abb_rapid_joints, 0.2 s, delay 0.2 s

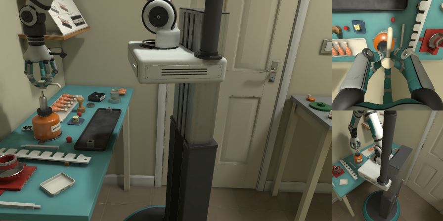R joints 17 29 117 1 34 -39, 504 -133 252, 0 1 -100, 93 37 0, 28, tips 0 -21 146, 21 -6 146, 13 18 146, -13 19 146, -21 -7 146. Torso joints 911. Base. Camera 272 965 591, -23 -89 -40, -97 23 5
MoveAbsJ [16.9,29.0,117.1,0.8,34.0,-39.0], vmax, fine, tool0;
g_MoveTo 28.2;
Set_thumb [0.0,-21.1,146.5];
Set_index [20.7,-6.5,146.0];
Set_middle [13.3,18.2,146.1];
Set_ring [-13.1,18.6,146.3];
Set_little [-20.7,-6.8,146.1];
Set_torso [911.4];
Set_base [0.0,0.0,0.0];

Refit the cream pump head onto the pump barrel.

MoveAbsJ [19.1,32.5,114.0,0.7,33.4,-45.5], vmax, fine, tool0;
g_MoveTo 13.6;
Set_thumb [0.0,-8.8,140.1];
Set_index [5.7,-0.4,138.0];
Set_middle [1.3,5.2,137.1];
Set_ring [-4.1,1.6,136.3];
Set_little [-4.7,-0.8,137.1];
Set_base [-0.1,0.1,0.0];
